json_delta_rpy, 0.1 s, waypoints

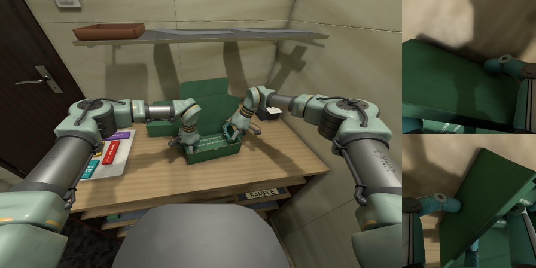R 589 -146 30, -9 33 -94, -26 90 35, 15, tips 0 -22 130, 5 11 132, -6 11 131. L 536 59 4, 4 6 -100, 31 95 7, 50, tips 0 33 135, 27 -16 132, -31 -15 133. Base. Head 0 43. Camera 100 0 519, 73 0 -68, 0 -100 0

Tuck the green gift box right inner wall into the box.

{"right": {"position": {"x": 0.9, "y": -1.1, "z": -25.1}, "rotation": {"roll": 0.0, "pitch": 0.5, "yaw": 0.2}, "grip": 0.01, "thumb": {"thumb_x": 0.0, "thumb_y": 16.7, "thumb_z": -9.0}, "index": {"index_x": -16.9, "index_y": -18.3, "index_z": -18.8}, "middle": {"middle_x": 16.8, "middle_y": -17.3, "middle_z": -17.9}}, "left": {"position": {"x": -0.2, "y": 1.3, "z": -18.8}, "rotation": {"roll": 1.4, "pitch": 0.6, "yaw": 0.2}, "grip": 0.51, "thumb": {"thumb_x": 0.0, "thumb_y": -2.4, "thumb_z": -0.6}, "index": {"index_x": 15.9, "index_y": -14.0, "index_z": 7.9}, "middle": {"middle_x": -10.9, "middle_y": -3.9, "middle_z": 6.1}}, "base": {"forward": 0.2, "left": 0.5, "turn_left": 0.0}, "head": {"pan": -0.4, "tilt": 0.0}}
